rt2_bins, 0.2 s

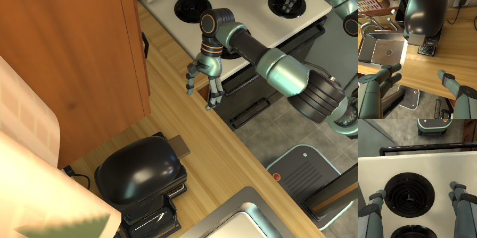R 657 -236 91, 0 0 -100, 0 100 0, 126, tips 0 -75 146, 12 74 147, -12 74 147. L 388 567 383, -30 40 -86, 95 12 -28, 73, tips 0 50 146, 12 -40 147, -12 -40 147. Camera 14 923 1268, 36 -26 -89, -59 -81 0

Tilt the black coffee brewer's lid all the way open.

0 128 128 128 128 128 128 0 128 128 128 128 128 128 128 128 128 126 139 114 174 100 185 134 128 124 128 128 128 128 128 128 128
